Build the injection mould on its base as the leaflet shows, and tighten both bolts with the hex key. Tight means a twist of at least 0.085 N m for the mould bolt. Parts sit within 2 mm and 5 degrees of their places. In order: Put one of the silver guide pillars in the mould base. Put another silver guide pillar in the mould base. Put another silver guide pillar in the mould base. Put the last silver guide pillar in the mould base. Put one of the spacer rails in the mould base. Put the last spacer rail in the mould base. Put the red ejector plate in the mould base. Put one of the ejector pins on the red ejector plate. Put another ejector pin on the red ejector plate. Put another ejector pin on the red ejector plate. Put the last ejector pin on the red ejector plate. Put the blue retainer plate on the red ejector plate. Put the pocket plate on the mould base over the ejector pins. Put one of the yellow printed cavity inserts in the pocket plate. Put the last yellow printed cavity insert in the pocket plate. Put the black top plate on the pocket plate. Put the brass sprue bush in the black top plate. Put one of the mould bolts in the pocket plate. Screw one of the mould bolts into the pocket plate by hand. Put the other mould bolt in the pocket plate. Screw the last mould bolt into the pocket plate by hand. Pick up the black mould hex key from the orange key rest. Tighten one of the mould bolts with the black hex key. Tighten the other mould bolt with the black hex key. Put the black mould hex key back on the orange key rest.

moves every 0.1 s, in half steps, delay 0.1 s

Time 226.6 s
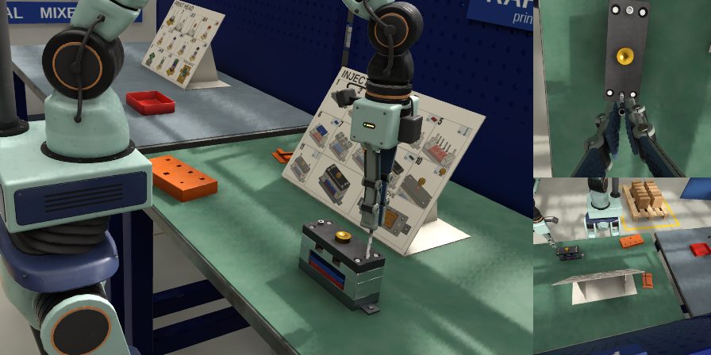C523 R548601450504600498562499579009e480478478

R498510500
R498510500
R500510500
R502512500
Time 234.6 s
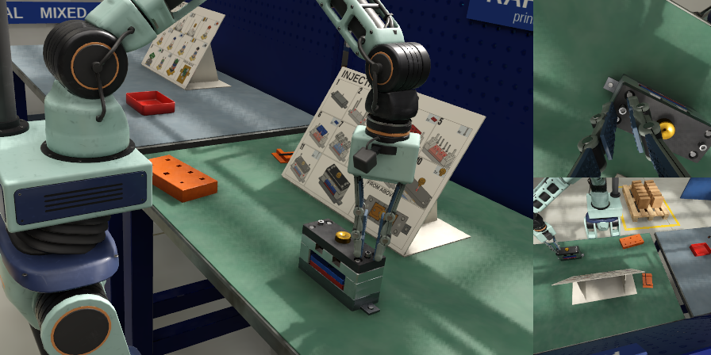C523 R549613450501600500400501508018e497500508

R500498500500392500500
R500500500500394500500
R500500500500394500500e492480469
R500500502500394500500
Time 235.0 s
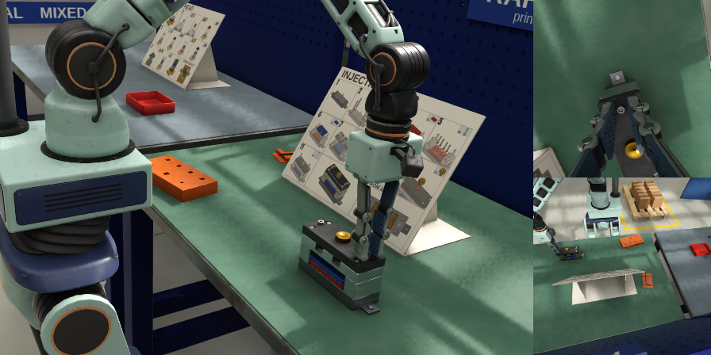C523 R548613450501600500426501433018e495494500

R500500502500394502500
R500498500500394502500
R500500500502394500500
R500500500502394500500e492486469
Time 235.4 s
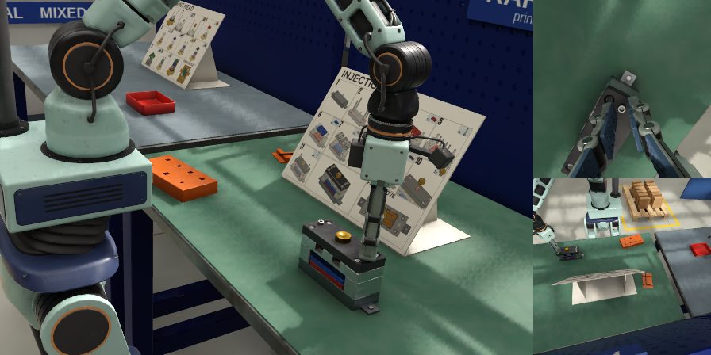C523 R548613450500600501497501400018e493489492

R500500500500394500500
R500500502500394500500
R500500500500396500500
R500500498500394500500
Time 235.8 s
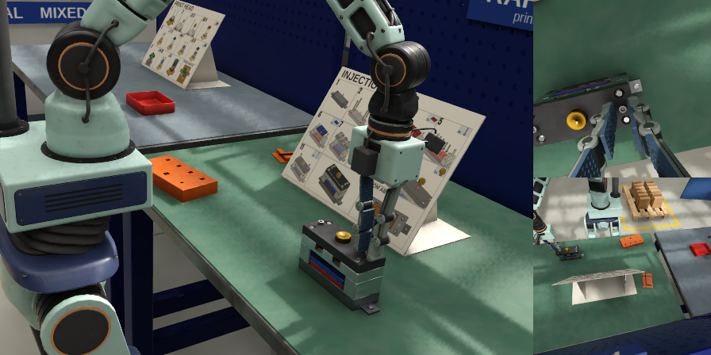C523 R549613450500600500570500429018e491487485

R500500500500394500500
R500500502500394500500e492492473
R500500500500394500500
R500500500500394500500
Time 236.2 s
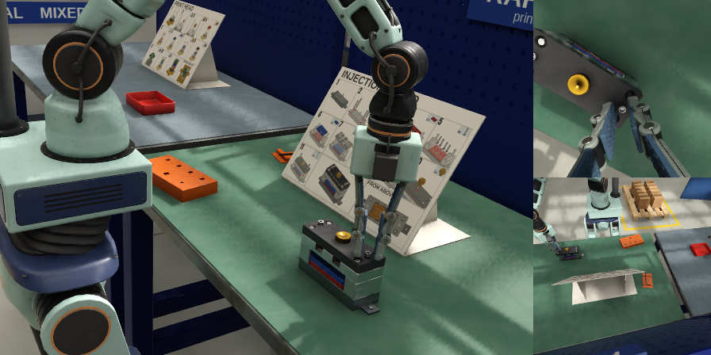C523 R549613450500600499600500502018e489485478

R500500500502394500500
R500500500502394500500
R500500500500402500500e495496476
R500500500500438500500
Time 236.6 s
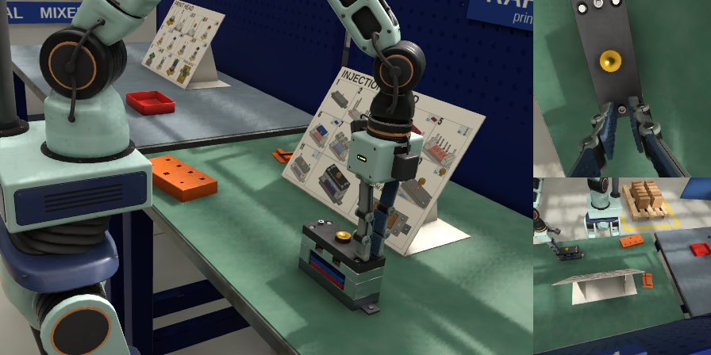C523 R548613450500600499570501572018e487484471

R500502502
hold
hold
hold
R500500500500524500491
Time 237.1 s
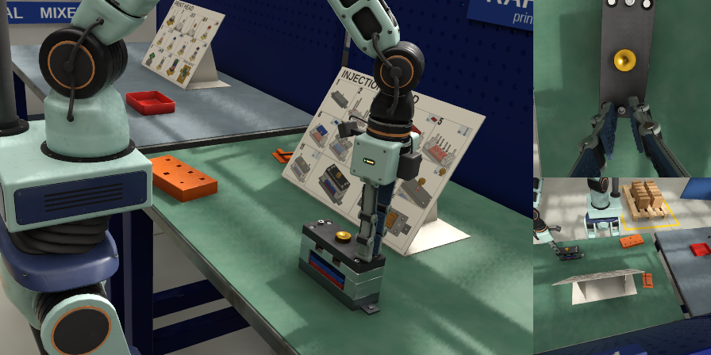C523 R549613450500600500563500578018e487484470

R500500500500566500500
R500500500500596500500
R500500500500606500500
R500500500498608500497
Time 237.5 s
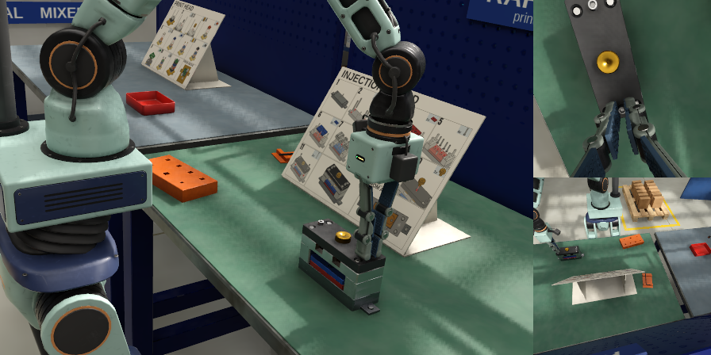C523 R549613450500600500593500536009e489484475

R500500500498608502500e511510539
R500500498500606500500
R498500498500606500500
R498500498500606500500
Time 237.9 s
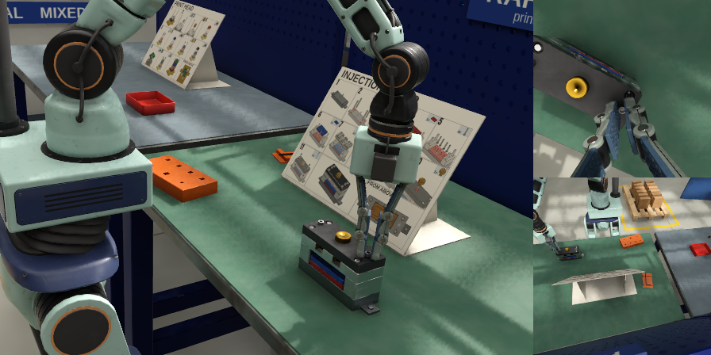C523 R549613450500600500590500457009e491486482

R498500498498606502500e511514539
R498500498498606502500
R498500498498606500500
R498500498500606500500
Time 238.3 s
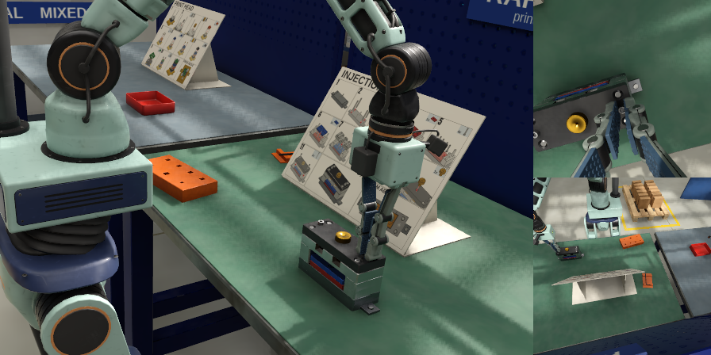C523 R549613450500600501531501405009e493489490

R498500498500608500500e511518539
R498500498498608500500
R498500500498606500500
R498500498500606500500
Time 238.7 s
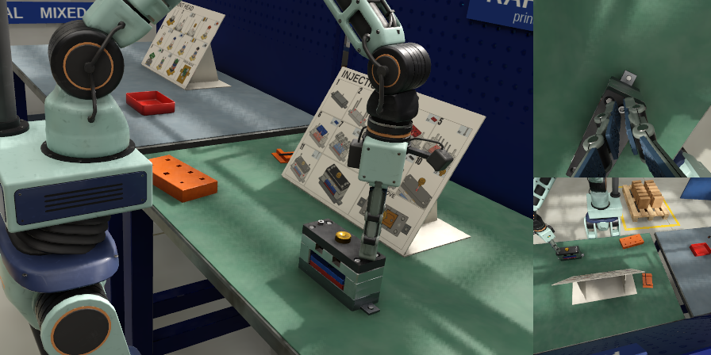C523 R549613450501600501453501412008e494492497

R498500498500606502500e513528539
R498500498498608502500
R498502498498608500500
R498502498498606500500
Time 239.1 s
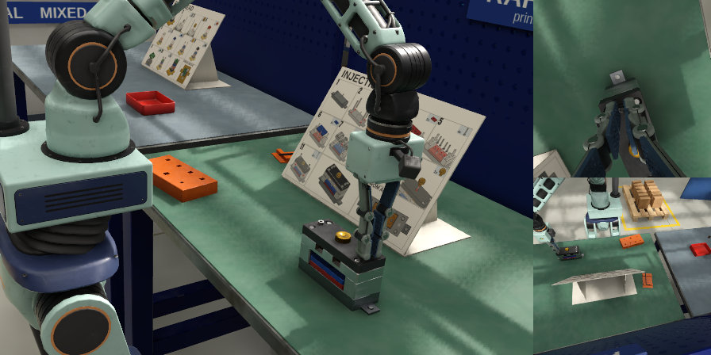C523 R549613450501600501404501474008e497498505

R498502498500606500500e513534537
R498500498500606500500
R498500498498606502500
R498500498498606502500
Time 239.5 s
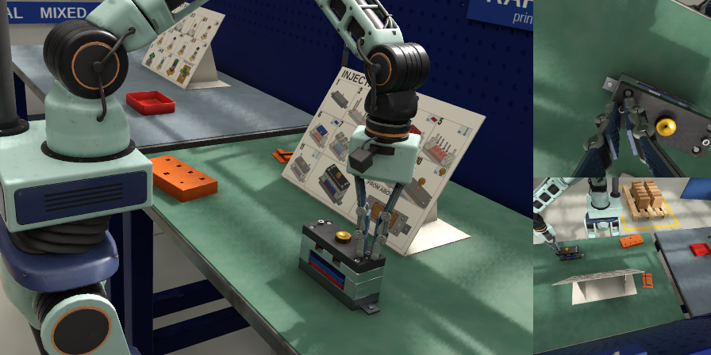C523 R549613450501600501414501551008e499505512

R497502496498606500500
R497500496498582500500e507530523
R497500496498538500500
R497500496500484500509
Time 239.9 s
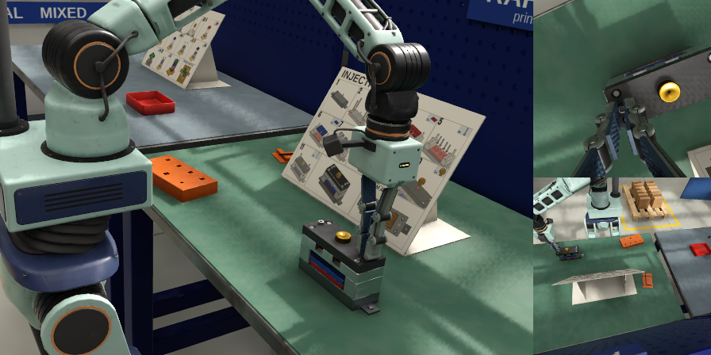C523 R549613451501600500464500593008e500510517

R497502496500434502500
R500502500500402502500e493474479
R502500502500394500500
R500500502500392500500
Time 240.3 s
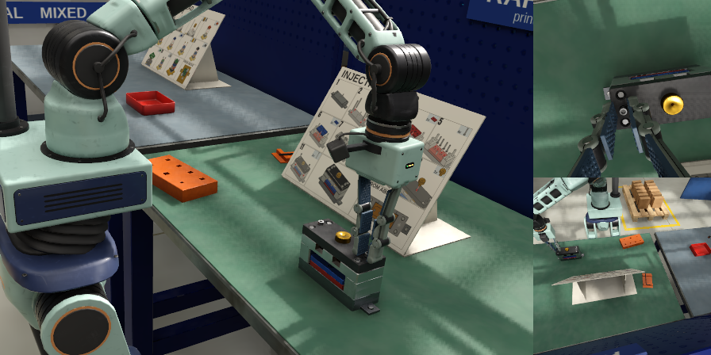C523 R549613450500600500423500564017e499504512

R500500500500392500500
R500500500500392500500e490472471
R500500500500394500500
R500500502500396500500
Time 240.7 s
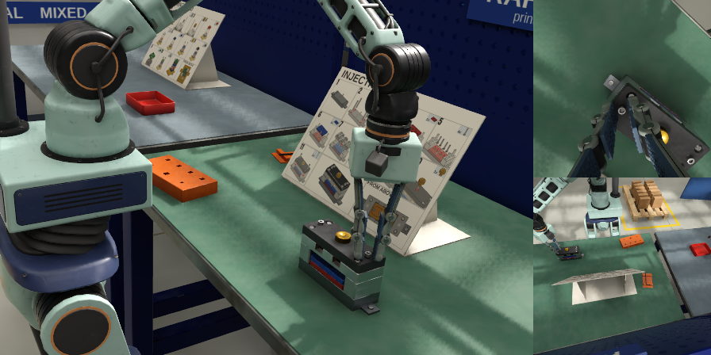C523 R548614450501600500401501487017e497498505

R500498500500394500500
R500498500500394502500e492478467
R500500500500394502500
R502500500502394500500
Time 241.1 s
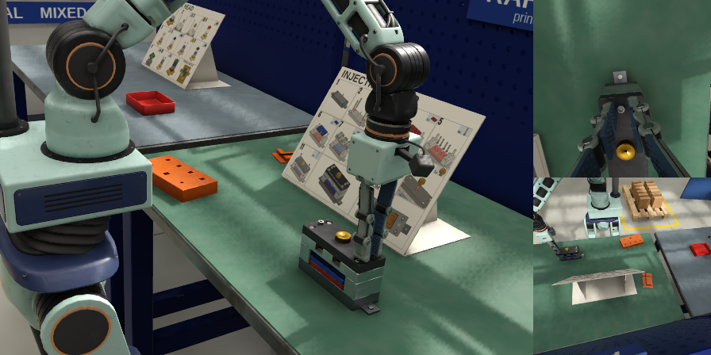C523 R548613450500600500441500419017e495492497

R500500500502396500500e492482467
R500500500500394500500
R498500502500392500500
R500498500500394500500
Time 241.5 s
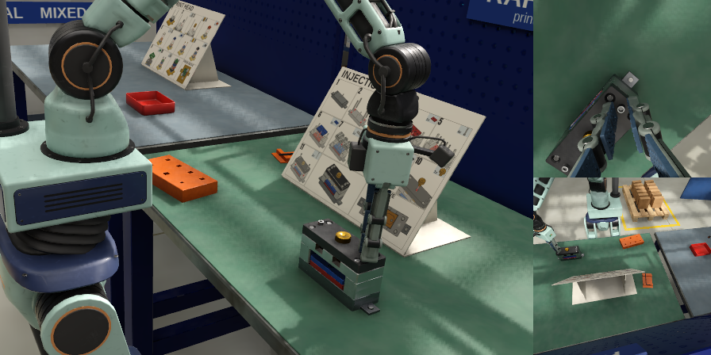C523 R549613450500600500517500401017e492488489

R500500500500394500500
R502500500500394500500e494492473
R500500500500394500500
R500500502500392500500
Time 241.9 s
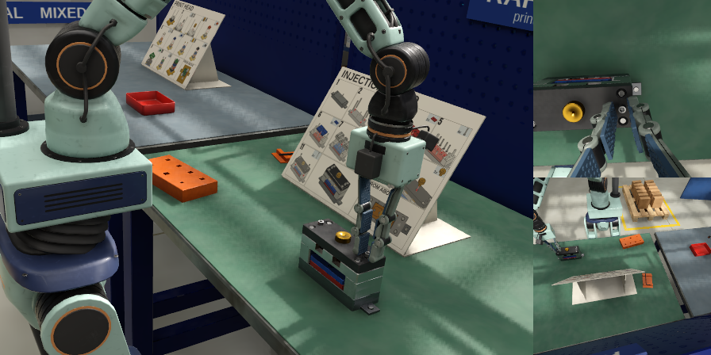C523 R549613450500600500583500444017e491486483

R498500500500394500500
R500500500500394502500
R500500500500394500500
R500500500502394500500e492494473
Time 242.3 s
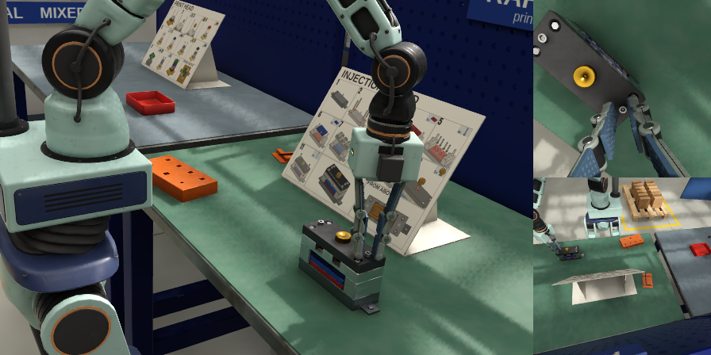C523 R549613450499600499598501522017e489484475

R500500500502396500500
R500500502500418500500
R500500500500460500500
hold
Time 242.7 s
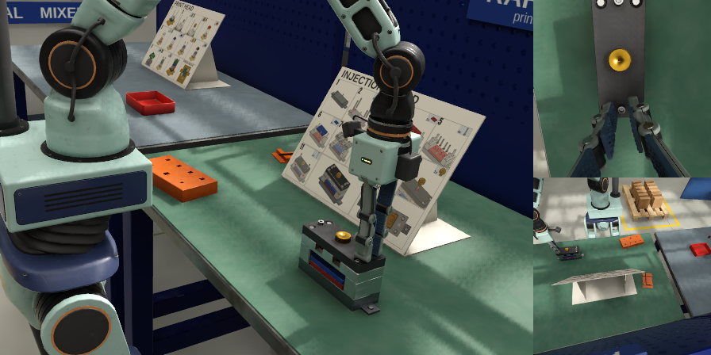C523 R548613450500600499563501577017e488484471

R500502500
hold
hold
hold
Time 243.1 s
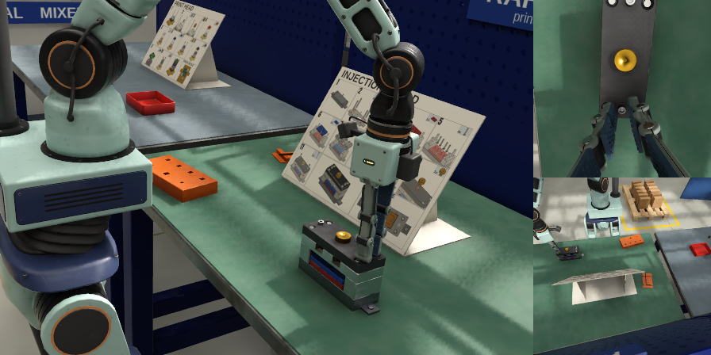C523 R548614450500600500563501578017e488484471

R500500500500524500491
R500500500500566500500
R500500500500596500500
R500500500500608500500
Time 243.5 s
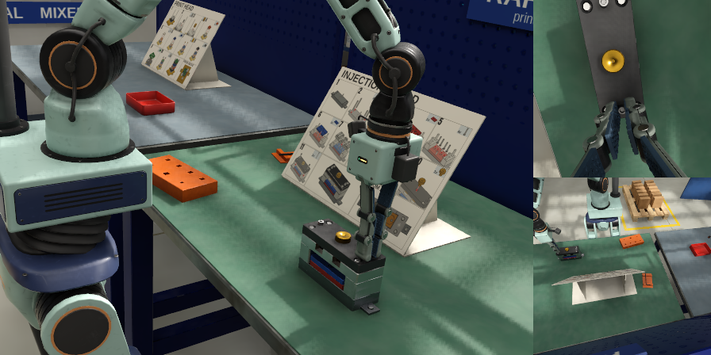C523 R549614450500600500589500545009e488484474

R500500500498608500500
R500500500498606500497e509510539
R500500498500606500500
R498500498500606500500
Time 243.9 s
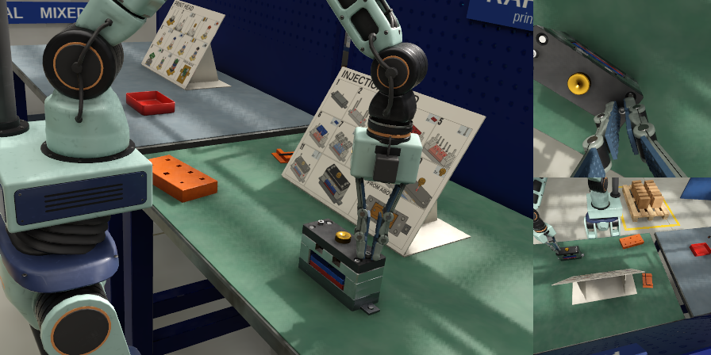C523 R549614450500600500594500466009e490486481

R498500498500606502500
R498500498500606502500e511512539
R498500498498606500500
R498500498498606500500
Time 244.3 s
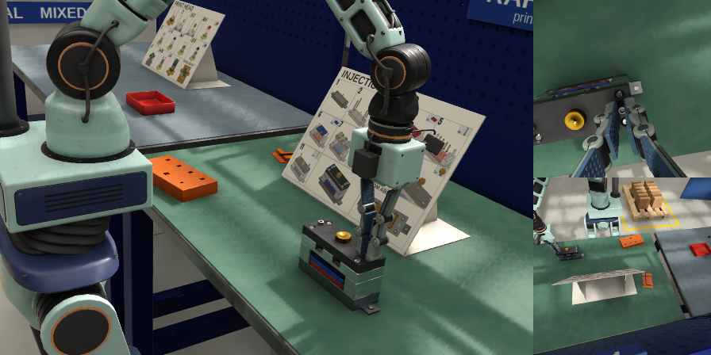C523 R549614450500600501540501408009e492488488

R498500498500606502500
R498498498500606502500
R498498498498606502500e509520541
R498498498498606500500
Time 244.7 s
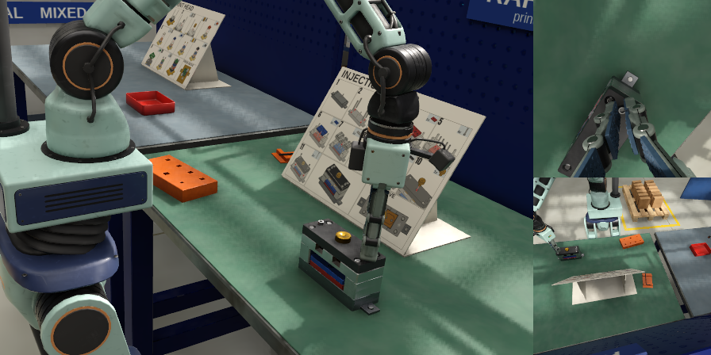C523 R549614450500600501462501408009e495492496

R498498498498606500500
R498498498500606500500
R498498498500608500500e511528541
R498498498498606500500
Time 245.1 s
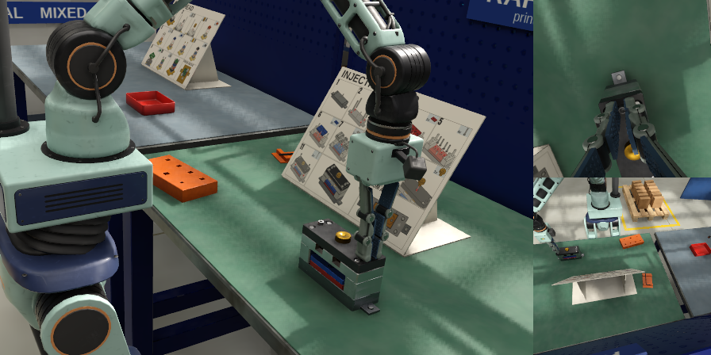C523 R549614450501600501407501464009e497497503

R498498500498606502500
R498498498500606500500
R498498498500606500500
R498498498498606500500e511536535
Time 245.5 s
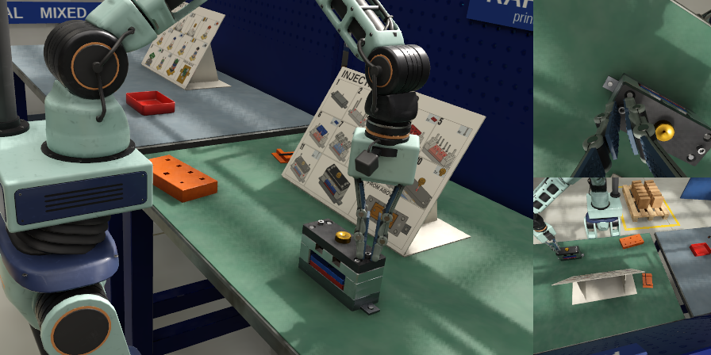C523 R549614450501600501409501542009e499503510

R500498498498606502500
R500498498498606500500
R500498498498584500500
R500498498498540500500e504516512
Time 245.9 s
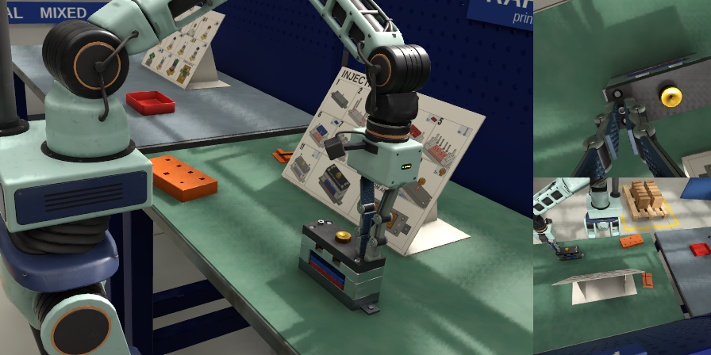C523 R549614450500600500461500592009e501510516

R500498498500486500508
R500498498500432500500
R500498498500402500500e491472479
R500500500500394500500
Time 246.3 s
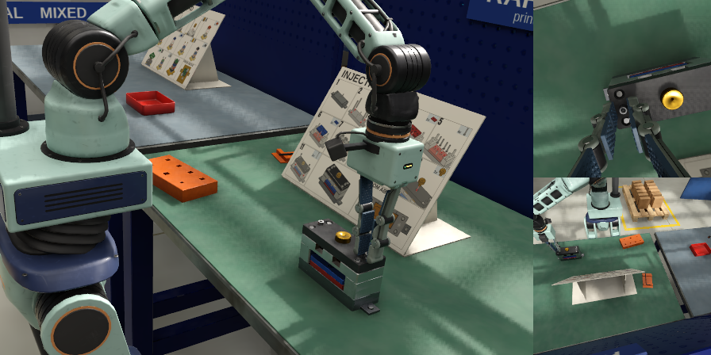C523 R549613450501600500430501571017e500506514

R500500502500392500500
R500500500500394500500e490470471
R498500500500394500500
R498500502500392502500
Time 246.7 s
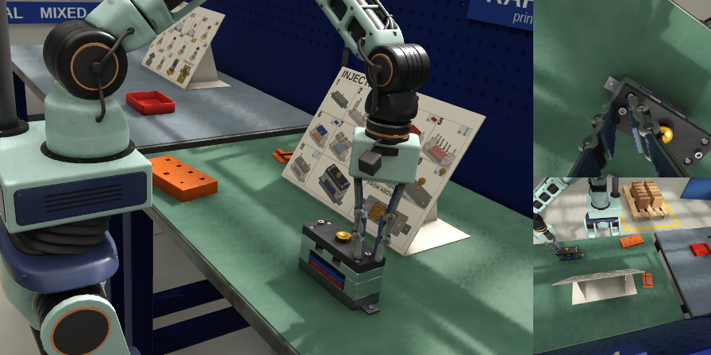C523 R548614450501600500400501498017e497500507

R500500500500394502500
R502500500500394500500e492476469
R500500502502394500500
R498500502500392500500
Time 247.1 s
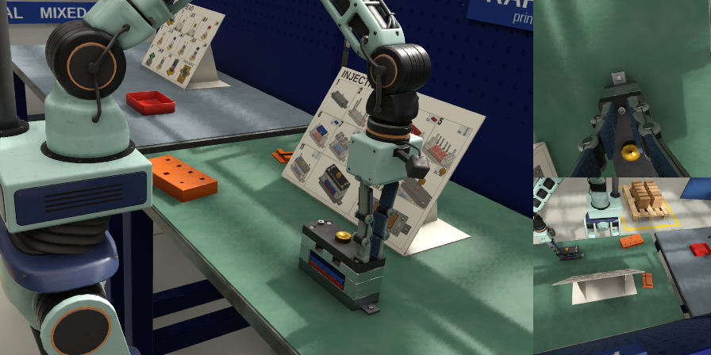C523 R548614450500600501432501426017e495494499

R500498498500394500500
R500498500500396500500e494484469
R502500500500394500500
R500502502500394502500
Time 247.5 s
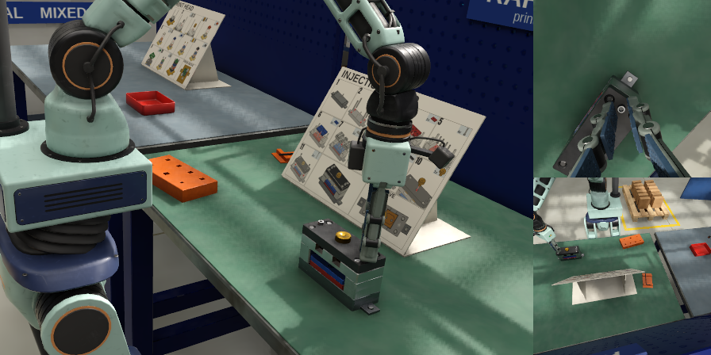C523 R548614450500600500506500400017e493490492

R500500500500392500500
R500500500502394500500
R500498500502394500500e492490471
R500500500500394500500
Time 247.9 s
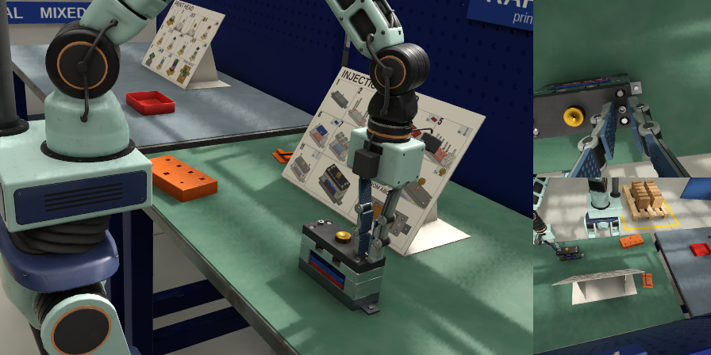C523 R549614450500600501577501436017e491487484

R498500502500394500500
R500500500500394500500
R500500500500392500500
R500500500500394500500
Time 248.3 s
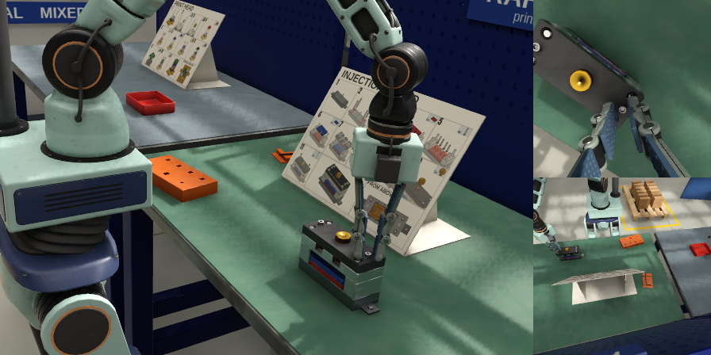C523 R549614450499600500599501512017e489485477

R500500500500396500500
R500500500500394500500e492496473
R500500500500418500500
R500500500500462500500
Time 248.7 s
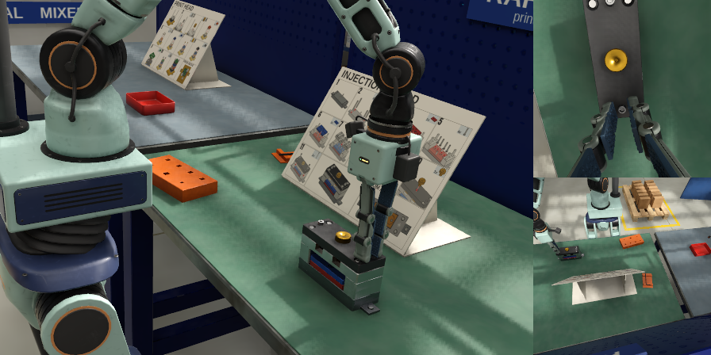C523 R548614450500600499566501575017e488484471

hold
R500500500502500500500
hold
R500498500500500500500
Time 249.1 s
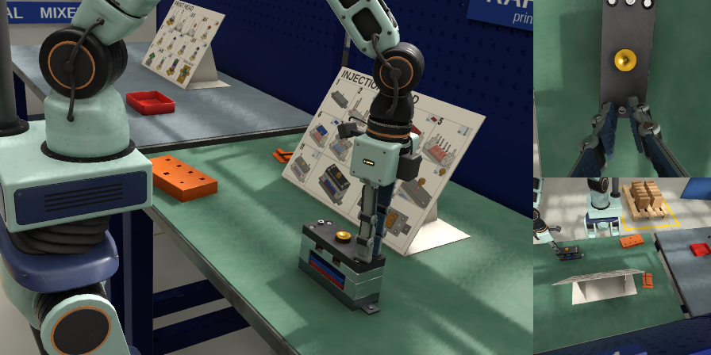C523 R548614450500600500563500578017e488484470

R500500502500524500491
R500500500500568500500
R500500500500596500500
R500500500500604500500e509506537
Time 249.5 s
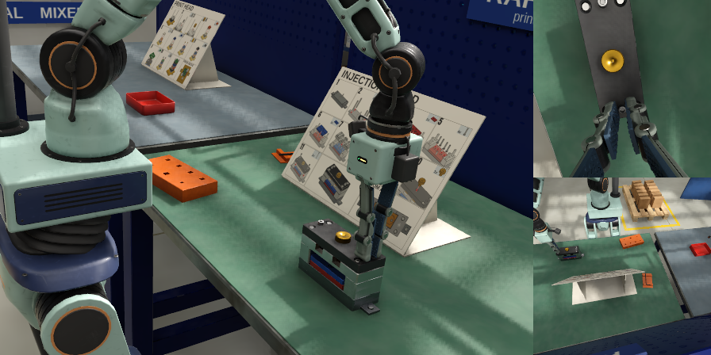C523 R549614450500600500589500545010e488484474

R500500500500608500500
R500500500498608502500
R500500500498606502500
R498500498500604500500
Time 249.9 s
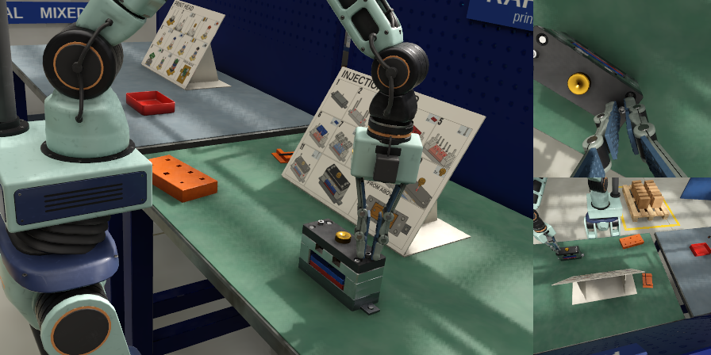C523 R549613450499600500594501466009e491486481

R498500498500606500500
R498502498500606500500e511514539
R498502500498606500500
R498502500498608502500
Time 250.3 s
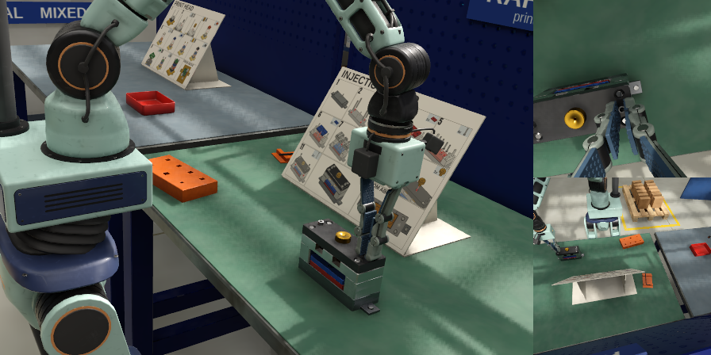C523 R549613450500600501541500409009e492488489

R498502500500608502500
R498502498500604500500
R498502498498604500500
R498502498498606502500e511524541
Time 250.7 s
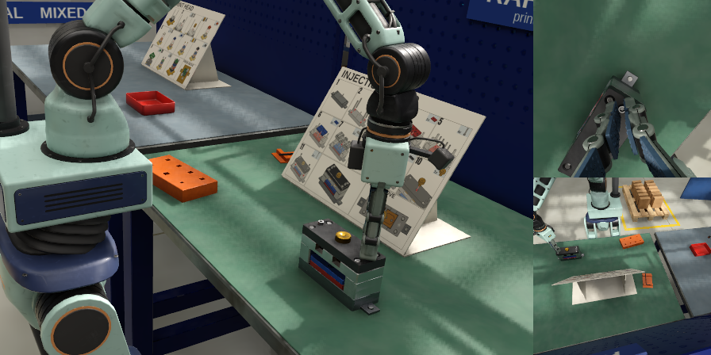C523 R549613450501600501462501407009e494492496

R498500498500608500500
R498500498500606500500
R498500498500606500500e513530539
R498500498498606502500
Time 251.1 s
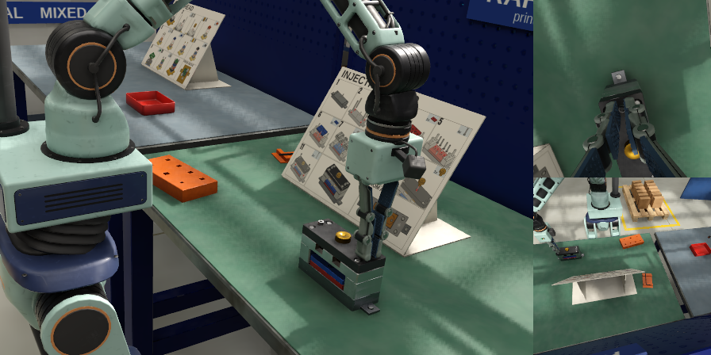C523 R549613450501600501407502464009e497497504

R498502498498606502500
R498502498498606500500
R498502498498606500500
R498500498500608500500e512538533
